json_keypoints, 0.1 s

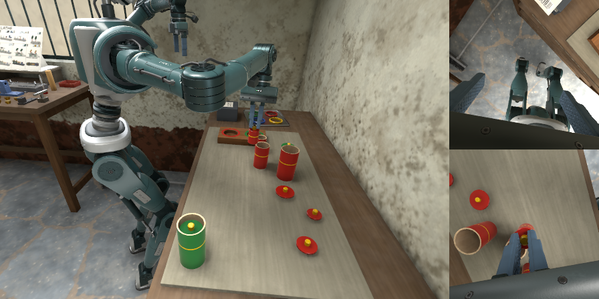R 381 -398 1017, -14 -18 -97, -80 60 0, 12. L 313 163 1161, 0 0 -100, 0 -100 0, 110. Base. Camera -18 -962 1321, 40 76 -51, 90 -44 4
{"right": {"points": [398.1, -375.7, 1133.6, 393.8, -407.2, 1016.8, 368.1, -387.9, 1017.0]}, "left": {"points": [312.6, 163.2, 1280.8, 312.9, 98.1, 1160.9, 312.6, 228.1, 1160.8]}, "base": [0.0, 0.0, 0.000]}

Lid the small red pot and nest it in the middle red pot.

{"right": {"points": [438.4, -339.4, 1131.7, 429.7, -367.4, 1014.9, 413.7, -355.3, 1014.9]}, "left": {"points": [312.9, 163.5, 1280.2, 313.1, 98.3, 1160.3, 312.7, 228.3, 1160.1]}, "base": [0.0, 0.1, 0.000]}
